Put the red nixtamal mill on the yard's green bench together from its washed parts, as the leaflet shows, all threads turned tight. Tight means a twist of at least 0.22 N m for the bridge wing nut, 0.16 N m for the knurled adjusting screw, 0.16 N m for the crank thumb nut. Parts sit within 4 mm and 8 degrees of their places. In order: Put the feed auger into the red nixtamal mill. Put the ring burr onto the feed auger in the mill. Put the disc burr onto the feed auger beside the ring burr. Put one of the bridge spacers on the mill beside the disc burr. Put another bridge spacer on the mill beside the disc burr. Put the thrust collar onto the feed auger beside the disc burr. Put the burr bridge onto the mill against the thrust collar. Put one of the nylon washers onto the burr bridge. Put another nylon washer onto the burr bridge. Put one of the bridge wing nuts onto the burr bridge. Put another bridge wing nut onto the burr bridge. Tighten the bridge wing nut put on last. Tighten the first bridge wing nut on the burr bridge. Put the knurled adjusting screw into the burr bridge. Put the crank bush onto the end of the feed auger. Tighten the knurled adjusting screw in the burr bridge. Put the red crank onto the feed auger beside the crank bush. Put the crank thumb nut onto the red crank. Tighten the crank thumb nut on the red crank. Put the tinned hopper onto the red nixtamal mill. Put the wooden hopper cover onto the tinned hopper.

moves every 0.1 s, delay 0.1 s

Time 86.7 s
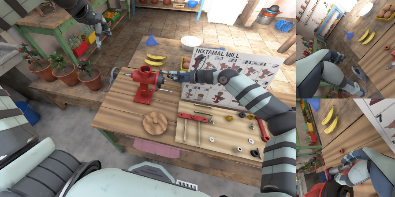C555 R534607369403500524512587548031t512517604i520561605m505561605r492534555e603576279 L455563374500600500476500403081t513510603i518411604m503411605r489410602e413522293

R545500475493505490500
R535500470489508486500
R525500468486509483500
R520500468484510481500
R519501468484510480500e498477499
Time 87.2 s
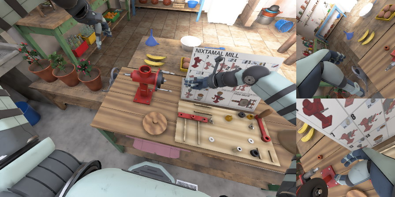C555 R552608354411531534540588526031t512517604i520561605m505561605r492534555e611564270 L455563374500600500476500403081t513510603i518411604m503411605r489410602e412522294

R519500469484510480500
R519500469484510480500
R518500469485510481500e487468506
R518501469485510481500e484463505
R520501467485510480500e480462505
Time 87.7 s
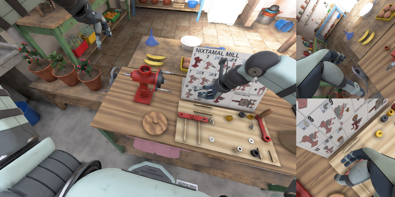C555 R562610339433565535568573495031t512517604i520561605m505561605r492534555e608553270 L455563374500600500476500403081t513510603i518411604m503411605r489410602e412522293

R522501464484510480500e478464504
R524502460485510481500e479466501
R527503458486510482500e480469499
R528504457487509484500e482472496
R529504456488508485500e484475494
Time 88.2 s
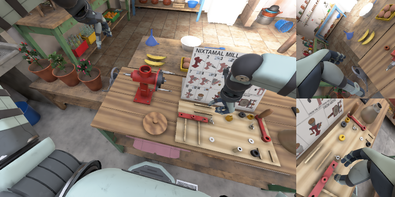C555 R578613316469593521585537463031t512517604i520561605m505561605r492534555e598531269 L455563374500600500476500403081t513510603i518411604m503411605r489410602e413522294

R529504455490507487500e487477491
R528505456491506489500e488479490
R529505456491505490500e487481490
R529505456492505491500e486483491
R528507456493505491500e487486495
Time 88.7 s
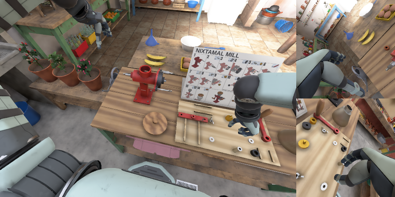C555 R594616292491599507585511449031t512517604i520561605m505561605r492534555e591519262 L455563374500600500476500403081t513510603i518411604m503411605r489410602e413522294

R526510460493505492500e488492502
R518518474495503494500e491502512
R509524487e497512518
R502517495e501511513
hold
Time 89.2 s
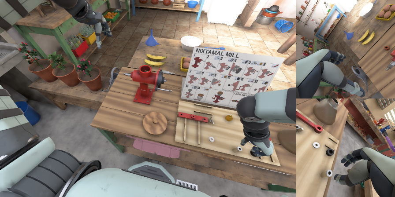C555 R602625280500600500583500445031t512517604i520561605m505561605r492534555e588519266 L455563374500600500476500403081t513510603i518411604m503411605r489410602e413522294

hold
R500499499
R500501500
R499513501500501500500
R497524503
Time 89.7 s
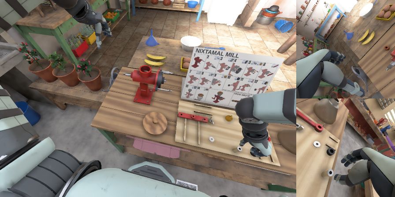C555 R602628280500600500583500444031t512517604i520561605m505561605r492534555e589522269 L455563374500600500476500403081t513510603i518411604m503411605r489410602e413522294

R498524502500500499500
R499518501
R499514499
R500512498
R500507499
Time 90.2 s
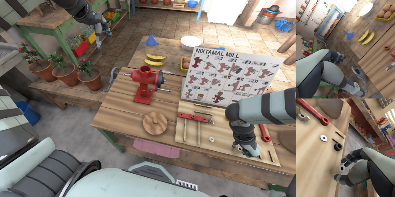C555 R601638281501600500583499444031t512517604i520561605m505561605r492534555e589530276 L455563374500600500476500403081t513510603i518411604m503411605r489410602e413522294

hold
R500500499
hold
Rt500501500i500499500m500499500
Rt500505500i500496500m500496500
hold
Rt500504500i500496500m500496500
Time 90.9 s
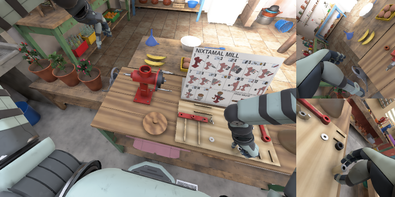C555 R601638281500600500583500444026t512520604i520558605m505559605r492534555e589530277 L455563374500600500476500403081t513510603i518411604m503411605r489410602e413522294

Rt500504500i500496500m500496500
Ri500496500m500496500
Rt500503500i500496500m500496500
Rt500503500i500496500m500496500
Rt500504500i500496500m500496500
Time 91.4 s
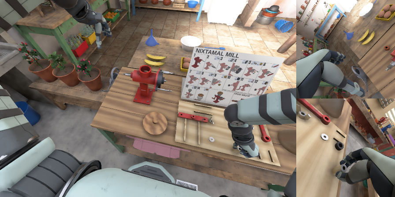C555 R601638281500600500583500444016t512525604i520553605m505553605r492534555e589530277 L455563374500600500476500403081t513510603i518411604m503411605r489410602e413522294

Rt500499500i500501500m500496500
Rt500501500i500499500m501500500
Rt501507498i499496499m500498499r500500499
Rt501512497i499494498m500497498r500500497
Rt501509497i499496498
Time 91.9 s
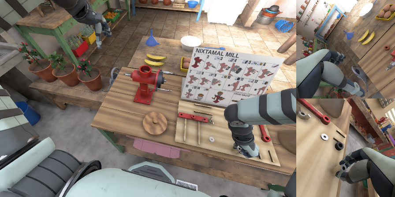C555 R601638281500600500583500444012t512526604i520552605m505551605r492534555e589530277 L455563374500600500476500403081t513510603i518411604m503411605r489410602e413522294

Rt501509497i499495498m500496498r500500498
Rr500500498
Rr500500498
Rr500500498
hold
R500497499r500500498
